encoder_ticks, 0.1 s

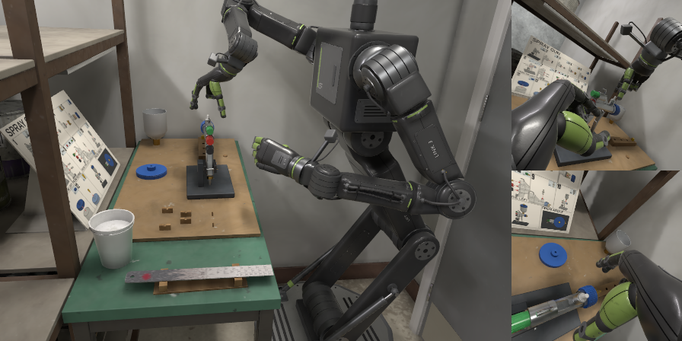R joints 115 25 -112 123 -103 99 -42, 419 -130 241, 3 -4 -100, 71 -70 5, 96, tips 15 -12 123, 24 106 124, 6 105 126, -10 40 66, -21 39 60. L joints -34 17 0 134 103 -41 -18, 277 63 197, 7 -98 -16, -92 0 -39, 14, tips 16 -26 124, 15 -67 125, 7 -44 73, -10 -40 66, -22 -39 60. Torso joints 454. Base. Camera 477 998 534, -17 -90 -40, -98 17 4
3355,2333,774,3446,875,3174,1574,96,15,-12,123,24,106,124,6,105,126,-10,40,66,-21,39,60,1658,2237,2051,3575,3225,1586,1840,14,16,-26,124,15,-67,125,7,-44,73,-10,-40,66,-22,-39,60,454,0,0,2048

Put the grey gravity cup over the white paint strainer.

3358,2344,772,3454,873,3174,1571,96,15,-11,123,23,106,124,6,106,126,-10,40,65,-21,39,60,1658,2237,2051,3575,3225,1586,1840,14,15,-26,124,15,-67,125,7,-44,73,-10,-40,66,-21,-39,60,454,0,0,2048
